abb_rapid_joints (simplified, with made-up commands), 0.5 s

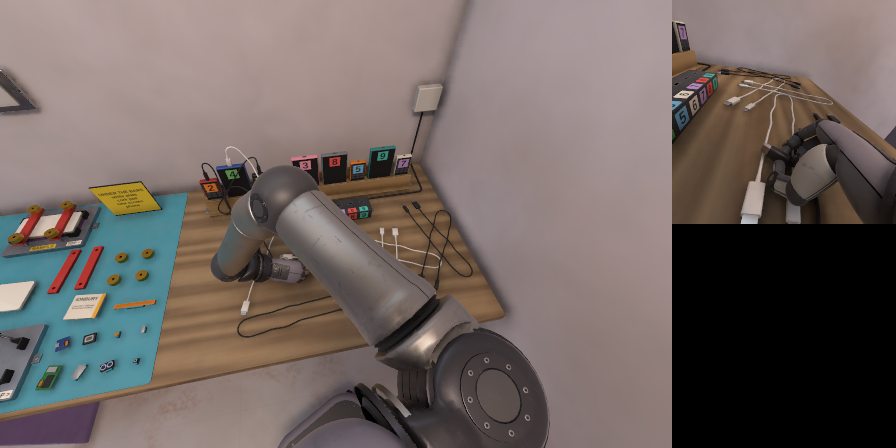R joints 102 -3 21 80 -63 -81 -142, 453 -181 850, 30 -54 -79, -84 -54 5, 0, tips 14 29 90, 16 45 91, 6 36 59, -8 34 53. Torso joints 817. Base. Head -35 52. Camera 112 -45 1483, 50 -36 -79, -58 -81 0
MoveAbsJ [101.6,-3.2,21.3,79.5,-62.5,-81.5,-142.0], v10, fine, tool0;
g_MoveTo 0.0;
Set_thumb [14.5,29.1,89.8];
Set_index [16.4,44.5,90.8];
Set_middle [5.7,36.1,59.2];
Set_ring [-8.1,34.0,53.0];
Set_torso [817.1];
Set_base [0.0,0.0,0.0];
Set_head [-35.5,52.1];

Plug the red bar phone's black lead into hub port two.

MoveAbsJ [105.7,-1.7,23.0,83.2,-62.9,-83.2,-141.6], v60, fine, tool0;
Set_thumb [15.2,37.2,86.9];
Set_index [17.4,37.5,86.8];
Set_middle [5.7,36.2,53.6];
Set_ring [-8.1,34.1,49.7];
Set_head [-35.4,52.0];
